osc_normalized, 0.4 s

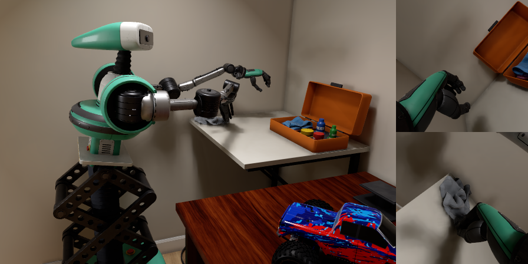R 607 181 42, 24 3 -97, 0 100 3, 0, tips 13 41 124, 21 48 125, 4 50 125, -13 51 122, -28 53 110. L 847 228 187, 59 0 -81, -77 28 -57, 30, tips 15 -24 124, 21 -69 125, 4 -70 125, -13 -69 122, -27 -72 109. Base. Camera -102 -1298 498, 33 89 -31, 94 -35 1

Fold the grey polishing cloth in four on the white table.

[0.019, 0.159, -0.117, 0.000, 0.000, 0.000, 0.99, 0.000, 0.000, 0.000, 0.000, 0.000, 0.000, 0.000, 0.000, 0.000, 0.000, 0.000, 0.000, 0.000, 0.000, 0.000, 0.000, 0.000, 0.000, 0.000, 0.000, 0.000, 0.37, 0.000, 0.000, 0.000, 0.000, 0.000, 0.000, 0.000, 0.000, 0.000, 0.000, 0.000, 0.000, 0.000, 0.000, 0.000, 0.000, 0.000, 0.000]
